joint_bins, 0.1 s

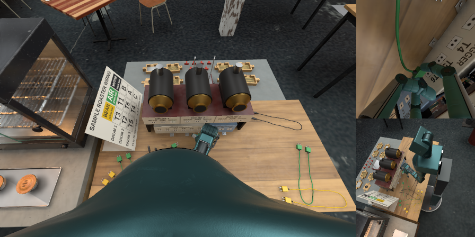R joints 29 1 98 -4 -105 -29, 417 -150 45, 55 -1 -83, 83 0 55, 31, tips 0 30 106, 18 11 151, -17 10 150. Torso joints 835. Base. Head -3 60. Camera 96 -3 852, 50 -2 -87, -5 -100 0

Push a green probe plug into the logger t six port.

128 129 127 128 128 128 28 128 128 128 128 128 128 128 128 128 128 128 128 128 128 128
